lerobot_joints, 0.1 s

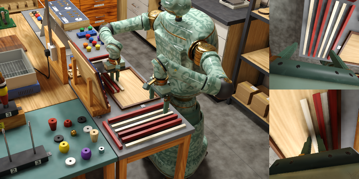R joints 88 28 -81 110 120 -119 31, 448 -82 18, 0 0 -100, 100 1 0, 20. L joints 102 72 -71 112 151 -139 95, 439 372 157, -2 -1 -100, 1 -100 1, 110. Torso joints 247. Base. Camera 1143 1408 1101, -40 -72 -57, -88 47 3
{"right_j1.pos": 87.6, "right_j2.pos": 27.8, "right_j3.pos": -80.5, "right_j4.pos": 110.5, "right_j5.pos": 119.9, "right_j6.pos": -119.2, "right_j7.pos": 31.1, "right_grip.pos": 18, "left_j1.pos": 101.6, "left_j2.pos": 71.8, "left_j3.pos": -70.7, "left_j4.pos": 111.6, "left_j5.pos": 151.3, "left_j6.pos": -138.8, "left_j7.pos": 94.6, "left_grip.pos": 100, "t1.pos": 246.6, "forward.pos": 0.0, "left.pos": 0.0, "turn_left.pos": 0.0}

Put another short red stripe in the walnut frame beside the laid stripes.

{"right_j1.pos": 88.1, "right_j2.pos": 27.8, "right_j3.pos": -80.5, "right_j4.pos": 110.4, "right_j5.pos": 120.5, "right_j6.pos": -119.4, "right_j7.pos": 31.2, "right_grip.pos": 18, "left_j1.pos": 101.6, "left_j2.pos": 71.8, "left_j3.pos": -70.6, "left_j4.pos": 111.6, "left_j5.pos": 151.2, "left_j6.pos": -138.8, "left_j7.pos": 94.6, "left_grip.pos": 100, "t1.pos": 246.6, "forward.pos": -0.1, "left.pos": -0.2, "turn_left.pos": 0.0}
